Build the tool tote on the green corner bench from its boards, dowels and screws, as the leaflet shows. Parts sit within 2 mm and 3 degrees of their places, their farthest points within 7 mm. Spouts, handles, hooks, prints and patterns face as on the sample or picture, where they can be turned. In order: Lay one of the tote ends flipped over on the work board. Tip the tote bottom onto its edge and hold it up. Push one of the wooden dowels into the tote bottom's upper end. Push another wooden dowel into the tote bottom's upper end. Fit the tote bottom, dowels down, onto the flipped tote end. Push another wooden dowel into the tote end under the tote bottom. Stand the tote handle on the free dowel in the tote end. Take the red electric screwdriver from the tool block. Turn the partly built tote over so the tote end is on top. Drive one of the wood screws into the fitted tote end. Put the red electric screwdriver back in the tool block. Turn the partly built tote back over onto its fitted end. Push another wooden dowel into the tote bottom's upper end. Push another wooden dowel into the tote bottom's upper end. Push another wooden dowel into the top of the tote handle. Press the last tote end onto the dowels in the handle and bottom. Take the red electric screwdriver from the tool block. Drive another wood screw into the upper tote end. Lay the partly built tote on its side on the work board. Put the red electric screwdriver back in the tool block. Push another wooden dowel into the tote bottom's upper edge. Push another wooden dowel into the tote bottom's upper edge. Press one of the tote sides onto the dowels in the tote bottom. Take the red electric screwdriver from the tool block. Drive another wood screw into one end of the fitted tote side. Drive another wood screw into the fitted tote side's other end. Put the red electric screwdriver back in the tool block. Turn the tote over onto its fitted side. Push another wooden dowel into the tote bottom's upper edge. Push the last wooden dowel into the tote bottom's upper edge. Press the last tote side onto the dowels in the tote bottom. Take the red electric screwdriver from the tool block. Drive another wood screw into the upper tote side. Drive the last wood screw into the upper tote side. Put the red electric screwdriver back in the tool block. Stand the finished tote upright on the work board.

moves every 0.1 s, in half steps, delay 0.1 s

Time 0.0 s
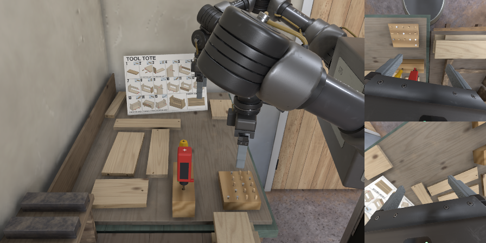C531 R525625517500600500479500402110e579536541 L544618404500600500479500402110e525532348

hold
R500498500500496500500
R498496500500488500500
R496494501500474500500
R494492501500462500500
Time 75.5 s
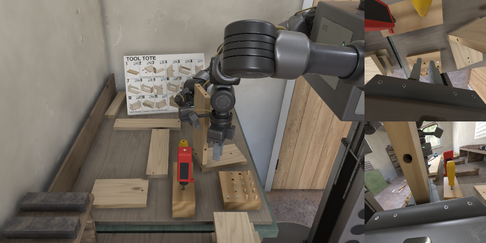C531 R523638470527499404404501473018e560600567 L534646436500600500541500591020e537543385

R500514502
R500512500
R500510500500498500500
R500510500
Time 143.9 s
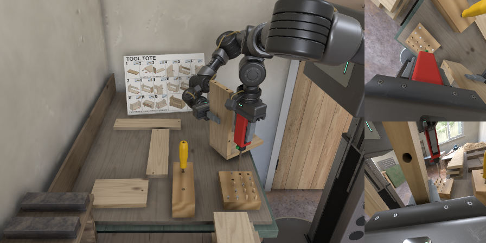C531 R544638482549500413414511451018e559593576 L555626436501600500446500584042e556531379

R500498500535500437500 L554534521502480498500
R500498500539500428500 L525538509
R500498498545500418500 L508526500
R502498498550500413500 L504510499
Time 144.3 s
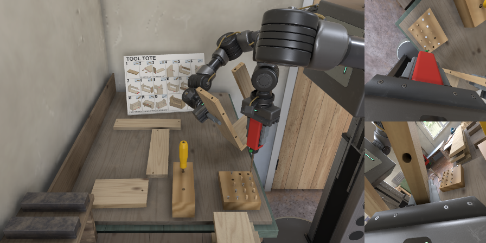C531 R544638482549500413425552458018e560594576 L564631439502600501436500577042e553537384

R502498500553500408500
R502498502553500406500
R500498502555500406500
R502498500555500406500
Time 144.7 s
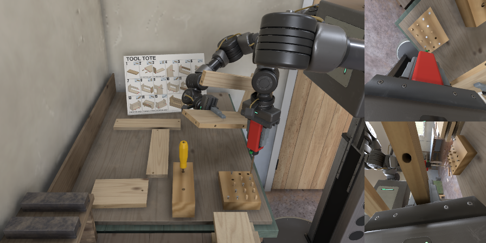C531 R544638482549500413484598490018e561597576 L565633439502600501436500577042e553538385

R502498498553500408500
R502496498553500406500
R502496500551500409500
R502496500550500411500
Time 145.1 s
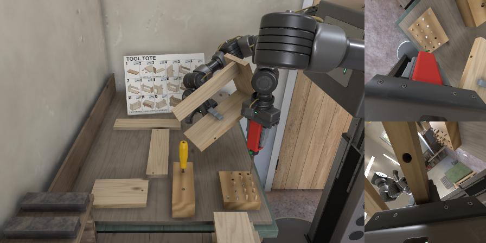C531 R543638482549500413542588523018e562600573 L565633439502600501436500577042e553538385

R502496502545500418500
R504498499541498427500
R502498500535498437500
R502496500529500448500
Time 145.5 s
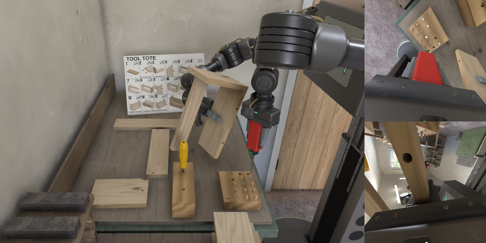C531 R544639482549500413583530547018e562603571 L565633439502600501436500577042e553538385

R502496500520500463500
R507496503513498477500
R523496511504492491500
R542496523500486500500
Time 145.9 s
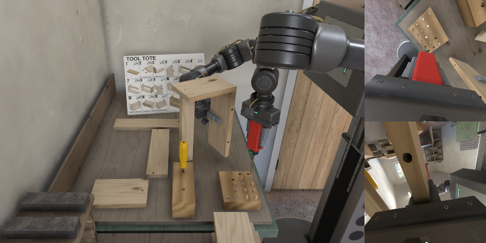C531 R544639482549500413587501549018e562604568 L565633439502600501436500577042e553538385

R568498540497478503500
R585498549497472503500
R580498548498474502500e498474529
R561496535498478500500e496470519
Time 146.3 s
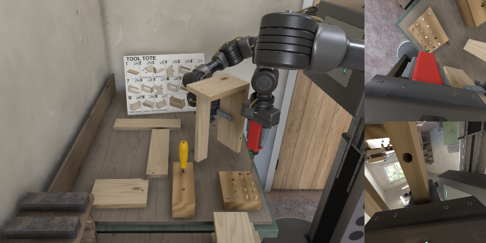C531 R558639490563500422578501563018e562601573 L565633439502600501436500577042e553538385

R533498521
R514498507
hold
hold
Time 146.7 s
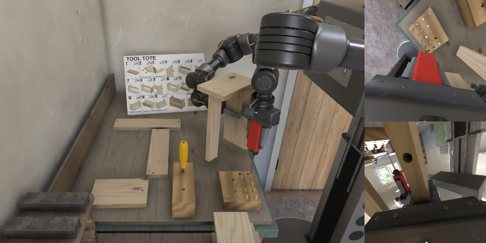C531 R564639494568500427573500568018e562598575 L565633439502600501436500577042e553538385

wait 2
R500508500 L502508500
R500522500 L504518501498498502500
R500530500 L504520501
R500532500 L502516502
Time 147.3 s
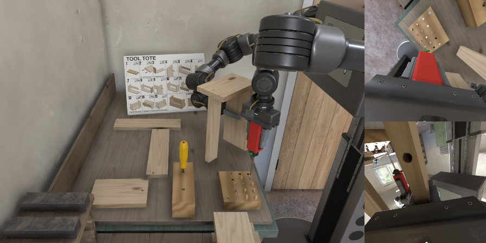C531 R564640494568500427573500568018e561598574 L565634439502600501436500577042e553540385

R502528500 L502512500
R504520499 L502510500
R502508500
R500502500
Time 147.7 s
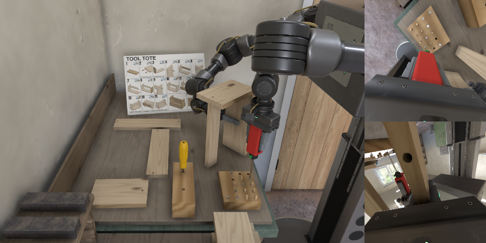C531 R564647494568500427573500568018e559599570 L565637440501600501436500577042e552542386

hold
hold
hold
hold
